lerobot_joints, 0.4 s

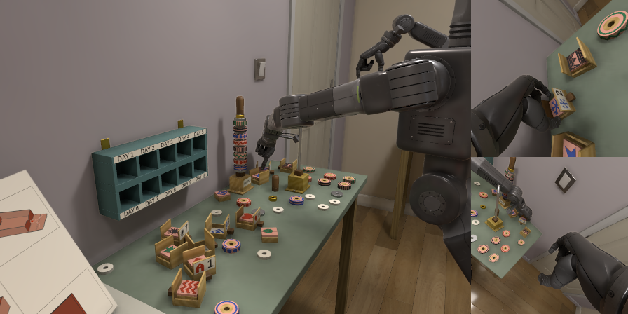R joints 110 75 -78 109 100 -80 7, 423 -323 403, -1 0 -100, 87 50 -1, 35, tips 15 13 124, 15 81 126, 6 43 74, -10 40 66, -22 39 59. L joints 76 2 -98 38 74 -33 -9, 676 7 45, 23 20 -95, -66 76 1, 34, tips 15 -13 124, 16 -79 126, 6 -45 65, -10 -42 58, -22 -41 52. Torso joints 307. Base. Camera -317 993 499, 73 -61 -29, -64 -77 -1
{"right_j1.pos": 109.5, "right_j2.pos": 75.4, "right_j3.pos": -77.5, "right_j4.pos": 109.2, "right_j5.pos": 100.4, "right_j6.pos": -79.8, "right_j7.pos": 7.3, "right_grip.pos": 36, "right_thumb_x.pos": 15.1, "right_thumb_y.pos": 12.6, "right_thumb_z.pos": 124.2, "right_index_x.pos": 14.7, "right_index_y.pos": 80.8, "right_index_z.pos": 125.5, "right_middle_x.pos": 6.4, "right_middle_y.pos": 43.4, "right_middle_z.pos": 73.8, "right_ring_x.pos": -9.6, "right_ring_y.pos": 39.9, "right_ring_z.pos": 65.7, "right_little_x.pos": -21.7, "right_little_y.pos": 39.1, "right_little_z.pos": 59.0, "left_j1.pos": 75.6, "left_j2.pos": 2.5, "left_j3.pos": -98.3, "left_j4.pos": 38.4, "left_j5.pos": 73.9, "left_j6.pos": -32.8, "left_j7.pos": -9.1, "left_grip.pos": 36, "left_thumb_x.pos": 15.2, "left_thumb_y.pos": -12.6, "left_thumb_z.pos": 124.3, "left_index_x.pos": 15.7, "left_index_y.pos": -79.0, "left_index_z.pos": 125.6, "left_middle_x.pos": 6.2, "left_middle_y.pos": -44.6, "left_middle_z.pos": 64.7, "left_ring_x.pos": -9.8, "left_ring_y.pos": -41.9, "left_ring_z.pos": 57.7, "left_little_x.pos": -21.9, "left_little_y.pos": -41.4, "left_little_z.pos": 51.9, "t1.pos": 307.0, "forward.pos": 0.0, "left.pos": 0.0, "turn_left.pos": 0.0}

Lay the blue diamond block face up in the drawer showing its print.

{"right_j1.pos": 109.5, "right_j2.pos": 75.5, "right_j3.pos": -77.5, "right_j4.pos": 109.3, "right_j5.pos": 100.4, "right_j6.pos": -79.7, "right_j7.pos": 7.3, "right_grip.pos": 37, "right_thumb_x.pos": 14.4, "right_thumb_y.pos": 12.1, "right_thumb_z.pos": 124.2, "right_index_x.pos": 14.7, "right_index_y.pos": 81.0, "right_index_z.pos": 125.6, "right_middle_x.pos": 6.5, "right_middle_y.pos": 44.0, "right_middle_z.pos": 73.1, "right_ring_x.pos": -9.6, "right_ring_y.pos": 40.1, "right_ring_z.pos": 65.5, "right_little_x.pos": -21.3, "right_little_y.pos": 38.8, "right_little_z.pos": 58.5, "left_j1.pos": 86.1, "left_j2.pos": 10.0, "left_j3.pos": -101.4, "left_j4.pos": 60.0, "left_j5.pos": 70.0, "left_j6.pos": -40.3, "left_j7.pos": 5.8, "left_grip.pos": 37, "left_thumb_x.pos": 15.2, "left_thumb_y.pos": -11.6, "left_thumb_z.pos": 124.3, "left_index_x.pos": 14.7, "left_index_y.pos": -81.4, "left_index_z.pos": 125.6, "left_middle_x.pos": 6.2, "left_middle_y.pos": -43.2, "left_middle_z.pos": 73.5, "left_ring_x.pos": -9.8, "left_ring_y.pos": -40.7, "left_ring_z.pos": 63.9, "left_little_x.pos": -20.8, "left_little_y.pos": -39.5, "left_little_z.pos": 57.2, "t1.pos": 307.4, "forward.pos": 0.0, "left.pos": 0.0, "turn_left.pos": 0.0}
